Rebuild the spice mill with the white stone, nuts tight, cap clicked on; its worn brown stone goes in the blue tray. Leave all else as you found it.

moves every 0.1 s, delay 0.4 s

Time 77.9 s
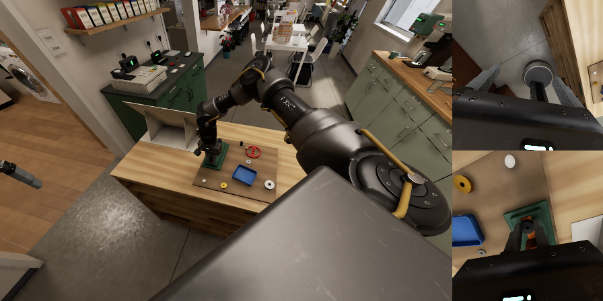C550 R482669372500600500403500522025e527557363 L365597289500600500583500556110e363521229 E465549

hold
hold
hold
R501500501500504500500
R501500501500523500500
R500501500500543500500
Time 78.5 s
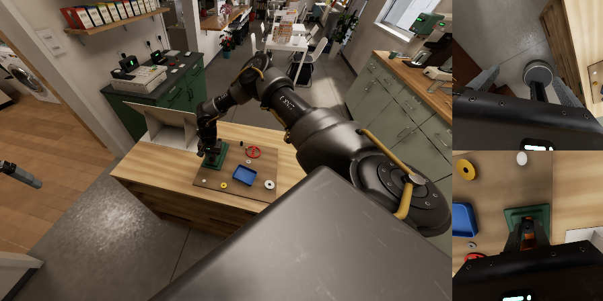C550 R482669372500600500402500518040e527557363 L365597289500600500583500556110e362521229 E465549

R500501500500554500500
R500500500500555500500
R501500500500556500500
R500499500500555500500
R500500500500555500500
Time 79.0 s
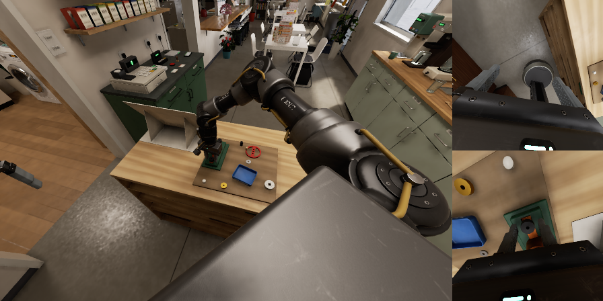C550 R482669372500600500424500565042e529560363 L365597289500600500583500556110e362521229 E465549

R500500500500555500500
R500500500500556500500
R500500500500556500500e504509500
R501500499500555500500
R500500499500556500500
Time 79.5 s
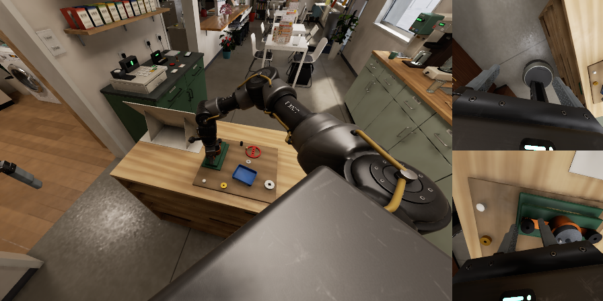C550 R482668372500600500516500599042e533567364 L365597289500600500583500556110e362521229 E465549

R500500500500556500500
R500500500500556499500
R500500500500555500500
R500500500500555500500e502506499
R500500500500555500500e500500500
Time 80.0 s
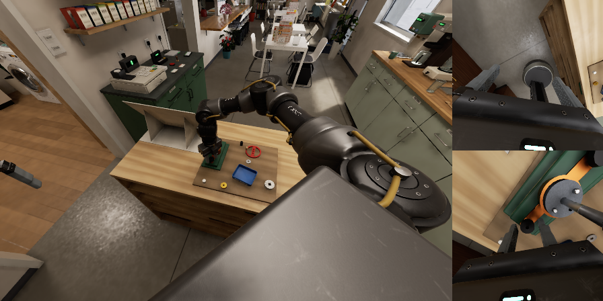C550 R482668372500600500593500536042e536573364 L365597289500600500583500556110e363521229 E465549

R500499500500555500500e500500500
R500500499500555500500e500500500
R500500500500555500500
R500500500500556500500e499499500
R501500500499555500500
